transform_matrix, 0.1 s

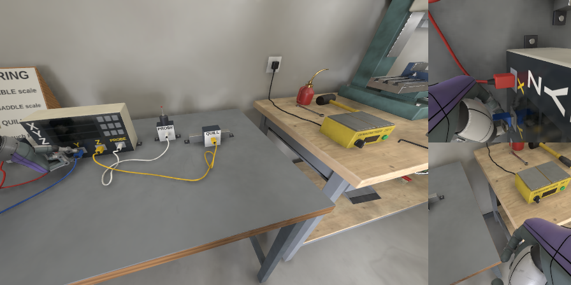R 438 -281 253, -25 56 -79, 88 -21 -43, 15, tips 17 26 107, 17 68 108, 6 44 75, -10 40 66. L 522 561 56, 86 -46 -24, 15 -23 96, 0, tips 20 -53 121, 21 -79 128, 5 -40 64, -10 -38 58. Base. Camera 204 16 382, 80 15 -58, 19 -98 0
right matrix: 0.402 0.880 -0.252 0.438 0.804 -0.208 0.557 -0.281 0.438 -0.426 -0.791 0.253; gripper: 0.015; thumb: 0.017 0.026 0.107; index: 0.017 0.068 0.108; middle: 0.006 0.044 0.075; ring: -0.010 0.040 0.066
left matrix: 0.496 0.150 0.856 0.522 0.859 -0.231 -0.457 0.561 0.129 0.961 -0.243 0.056; gripper: 0.000; thumb: 0.020 -0.053 0.121; index: 0.021 -0.079 0.128; middle: 0.005 -0.040 0.064; ring: -0.010 -0.038 0.058
base: 0.000 0.000 0.000

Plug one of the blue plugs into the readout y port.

right matrix: 0.402 0.880 -0.252 0.439 0.804 -0.208 0.557 -0.281 0.438 -0.427 -0.791 0.253; thumb: 0.017 0.025 0.107; index: 0.017 0.069 0.108
left matrix: 0.496 0.146 0.856 0.524 0.858 -0.231 -0.458 0.561 0.131 0.962 -0.240 0.056; gripper: 0.008; thumb: 0.014 -0.046 0.121; index: 0.021 -0.100 0.126
